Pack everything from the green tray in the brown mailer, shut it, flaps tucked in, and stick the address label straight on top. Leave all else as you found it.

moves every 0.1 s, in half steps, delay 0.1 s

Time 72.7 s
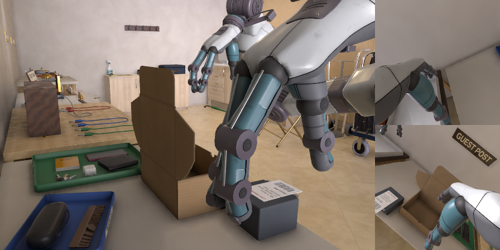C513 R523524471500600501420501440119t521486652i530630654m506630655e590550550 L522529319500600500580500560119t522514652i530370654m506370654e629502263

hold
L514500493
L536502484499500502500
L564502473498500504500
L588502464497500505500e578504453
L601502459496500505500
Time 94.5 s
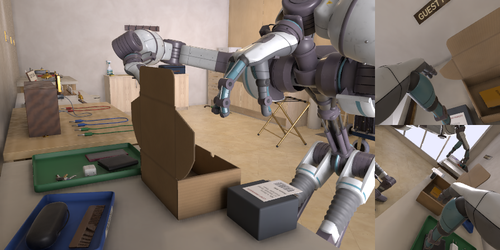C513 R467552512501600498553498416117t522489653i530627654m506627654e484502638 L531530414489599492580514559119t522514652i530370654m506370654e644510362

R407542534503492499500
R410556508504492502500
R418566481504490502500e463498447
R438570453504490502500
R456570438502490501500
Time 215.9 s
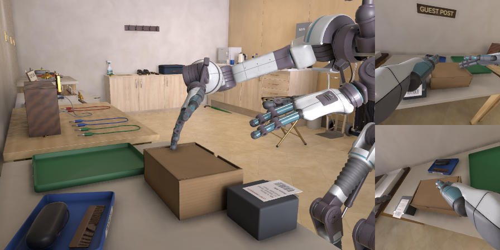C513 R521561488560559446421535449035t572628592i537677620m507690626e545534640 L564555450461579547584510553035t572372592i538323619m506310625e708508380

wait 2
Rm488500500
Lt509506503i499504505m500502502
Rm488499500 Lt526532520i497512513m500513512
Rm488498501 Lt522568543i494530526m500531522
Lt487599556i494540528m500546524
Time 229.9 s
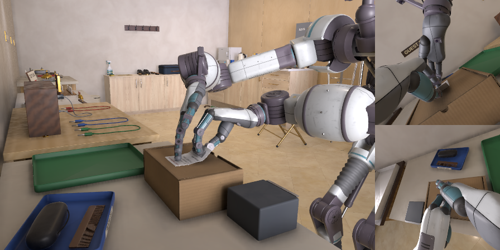C513 R522554459568554451427555459035t572628592i537677620m514689627e535531607 L510567458444579475575562525000t521452654i530432654m505435655e645532398

Rm484502497 L498498499t500501500i500498500m500499500
Rm483502497 L500500500t500504500i500497500m500497500
Rm482502497 L502502501t500508500i500493500m500490500
Rm481502497 L507502503t500509499i500493500m501488499
Rm480502496 L511500505t499508499m501492499
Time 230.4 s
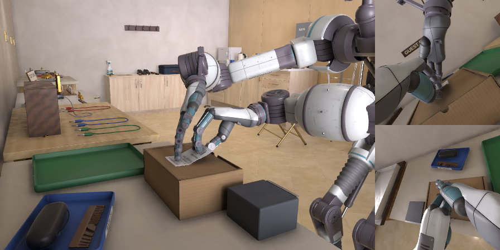C513 R522554459568554451427554459035t572628592i537677620m512689627e535531607 L510566458444579475575561525005t522455654i530428654m505430655e645532398

Rm480503496 L516498508i500499501m500499500
Rm479501497 L516498508t499505500e504494495
Rm478498500 L514502509t500501500
Rm478498499 L513502506t500498501m500501500
Rm479498500 L514502509t500496501
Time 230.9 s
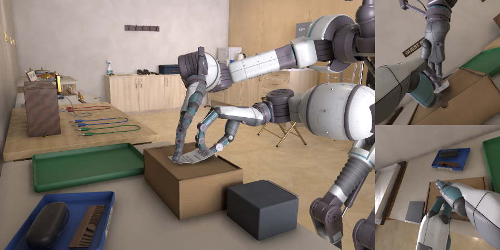C513 R522554459568554451427554458036t572628592i537677620m508692623e535531607 L514566460443579475575562525019t521463653i530424655m505424655e646532397

Rm479499498 L520496509
Rm479497500 L524492509
Rm479499498 L531484504e517488488
Rm479497500 L540474495e527478480
Rm479499497 L556462475e550470468
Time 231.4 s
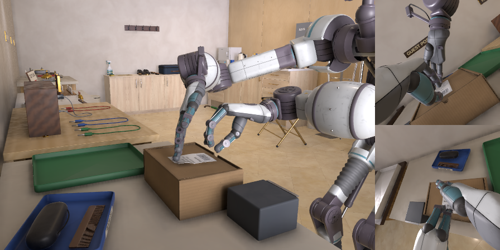C513 R522554459568555451427553458036t572628592i537677620m507691625e535531607 L521564462443579475575562525015t521459654i530424655m506425655e649532396

Rm480497499 L570456455e574464460
Rm480499496 L571454438e591458457
Rm480497498 L566456434e596458461
Rm480499495 L552468447e580464471
Rm481498496 L533478463
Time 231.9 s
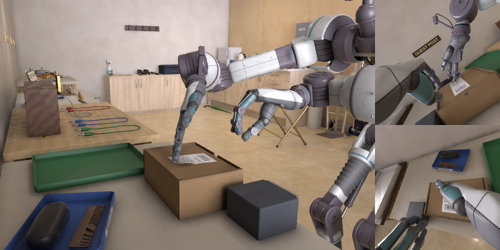C513 R522554459568555451426553458036t572628592i537677620m506692622e535531607 L539552451443579475575562525014t521459654i530424655m506425655e669522386

Rm481496501 L512490479
L502500492
Rm481496504
Rm481496504
Rm481495504
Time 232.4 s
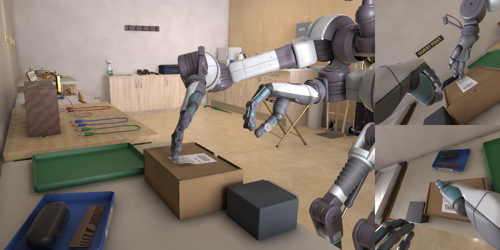C513 R522554459568555451427553457036t572628592i537677620m506692620e535531607 L544548446443579475575561525014t521459654i530424655m506425655e677519383

Rm481495504
Rm481495505 L495504497
Rm481495505 L493506497
Rm482494505
L495504497
Rm482493505
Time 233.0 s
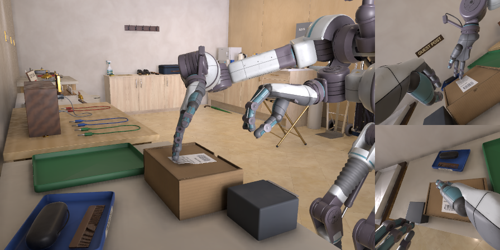C513 R522554459567555451426553458036t572628592i537677620m506692623e535531608 L544549445444579475575561525014t521459654i530424655m506425655e677519383

Rm482494505
R501514503m482494505 L502500496t500502500i500499500m500499500
R501490503 L520492490t500505500i500495500m500495500
R499468502m483492506 L538486480t500508500i500492500m500492500
R502464501m486493505 L552480474t500510500i500490500m500490500
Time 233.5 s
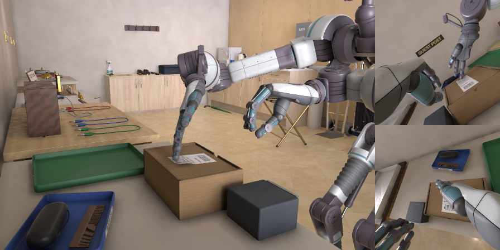C513 R522553459568555451427554458035t572628592i537677620m501690625e534530607 L545548444444579475575561525018t521461654i530423655m506423655e679518383

R504474491m498498502 L557478472t500511500i500489500m500489500e571470489
R507496461503502495500m509504498 L553480476t500512500i500489500m500489500e566470491
R509516443m513505497 L539486483t501512500i500489500m500489500
R508536460m511504497e501510470 L519496489t501512500i500489500m500489500
R502540490m510502498 Lt500510500i500490500m500490500
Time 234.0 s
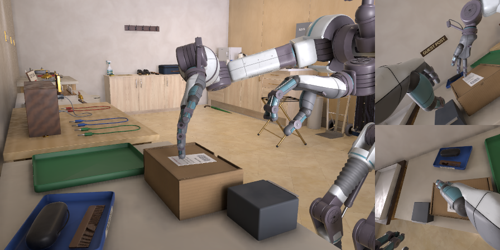C513 R524549452571552452430559461034t572628592i537677620m497688627e533529599 L559543438443579475575562525051t521477654i530406655m506406655e696512380

R502534510m504501499
R504532511m500502498
R500524504m496502498
R496512498m495502498
R494486493m494503497
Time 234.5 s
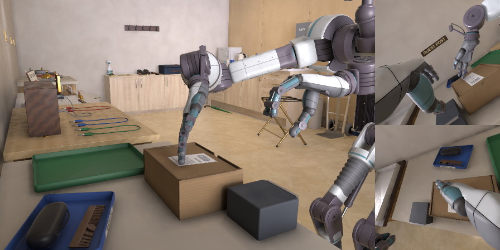C513 R525554452569553451428557461034t572628592i537677620m514688627e534530600 L560542438444579475575561525070t521487654i530397655m505397655e697512380

R494464490m493503497
R499460502m493501498
R511474523m497499501
R527498555m499499501e505500560
R536518570e510508578
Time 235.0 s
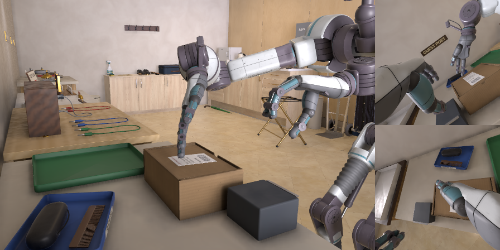C513 R525547452570552452430559461035t572628592i537677620m505690625e533528600 L559543437444579475575561525070t521487654i530397655m505397655e697512380

R525534549m501500500e512516554
R515540520m501500500e510518527
R507538508
R507534508
R505528504m495500500
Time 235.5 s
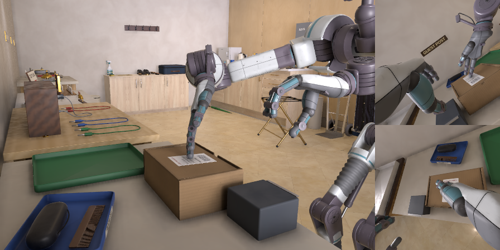C513 R531553463569552451428558461035t572628592i537677620m512690625e535531613 L559543438444579475575561525070t521487654i530397655m505397655e697512380

R501512498m490499501
R496482489m488499501
R493458486m487499502
R498456490m492499501
R510472502m501500500
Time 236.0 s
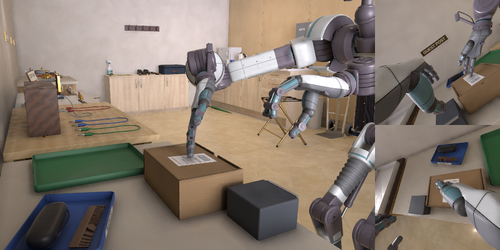C513 R530551462570552451429558461035t572628592i537677620m504689626e535530611 L559543437444579475575561525070t521487654i530397655m505397655e697512380

R535500519e504498524
R550520526m504501499e509506537
R539534521
R519538511m501500500
R509536509
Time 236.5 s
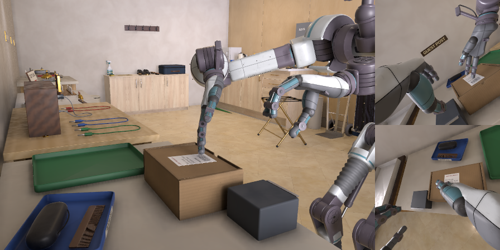C513 R539551466570552451430559461035t572628592i537677620m506690625e536530616 L559543438444579475575561525070t521487654i530397655m505397655e697512380

R505532509
R504526506m495500501
R499510497m494500501
R494480489m491500501
R492456485m491500500
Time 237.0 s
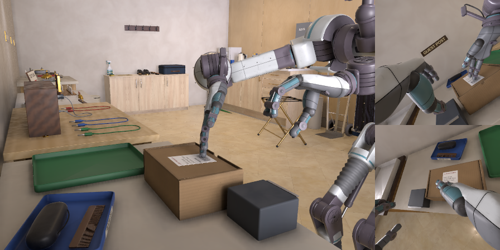C513 R540555468569553451427556460035t572628592i537677620m515689626e537532619 L559543438444579475575561525070t521487654i530397655m505397655e697512380

R495454491m492500500
R502464505m498500500
R500464520e497478516
R494456537m502500500
R489448561
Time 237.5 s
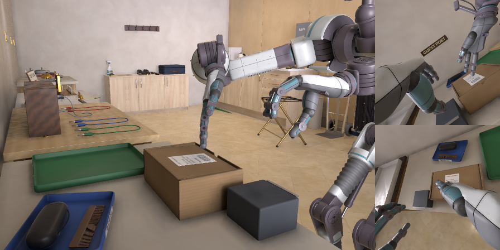C513 R539545468571551451430560461035t572628592i537677620m505690626e535527617 L559543437444579475575561525070t521487654i530397655m505397655e697512380

R489446581
R488448596
R490458601e524470589
R490462601e529470589
R490466592e531474581
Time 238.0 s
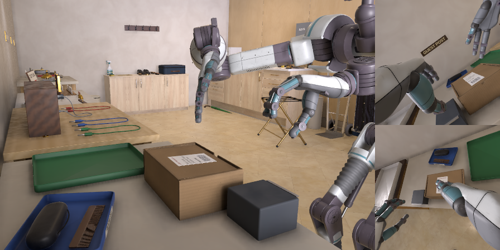C513 R536531490570552451430560461035t572628592i537677620m506690626e539520636 L559543438444579475575561525070t521487654i530397655m505397655e697512380

R493474572
R495482548
R498492523
hold
hold
